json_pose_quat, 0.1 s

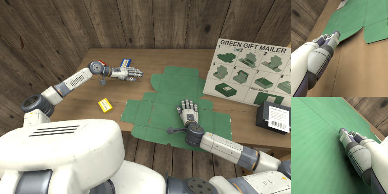R 478 -222 757, 32 2 -95, 95 6 32, 30, tips 55 104 74, 27 143 97, 4 154 102, -18 145 97, -40 123 85. L 647 127 839, 10 -22 -97, -39 89 -24, 30, tips 56 -104 74, 27 -144 97, 4 -153 102, -18 -145 97, -40 -122 86. Base. Camera 44 -145 1533, 58 17 -80, 15 -98 -10
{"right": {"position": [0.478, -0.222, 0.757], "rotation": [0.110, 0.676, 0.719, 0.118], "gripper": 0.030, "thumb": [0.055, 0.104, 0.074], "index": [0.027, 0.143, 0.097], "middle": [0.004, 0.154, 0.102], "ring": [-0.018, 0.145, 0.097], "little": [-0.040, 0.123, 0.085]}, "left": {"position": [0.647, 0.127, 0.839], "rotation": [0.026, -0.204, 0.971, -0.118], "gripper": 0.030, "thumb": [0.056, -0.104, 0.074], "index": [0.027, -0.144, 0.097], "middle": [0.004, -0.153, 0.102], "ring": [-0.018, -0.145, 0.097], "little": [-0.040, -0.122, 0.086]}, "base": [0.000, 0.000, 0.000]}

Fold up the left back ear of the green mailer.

{"right": {"position": [0.477, -0.223, 0.783], "rotation": [0.095, 0.677, 0.722, 0.102], "gripper": 0.023, "index": [0.027, 0.142, 0.099], "middle": [0.007, 0.142, 0.113], "ring": [-0.017, 0.144, 0.099]}, "left": {"position": [0.648, 0.127, 0.838], "little": [-0.040, -0.122, 0.085]}}
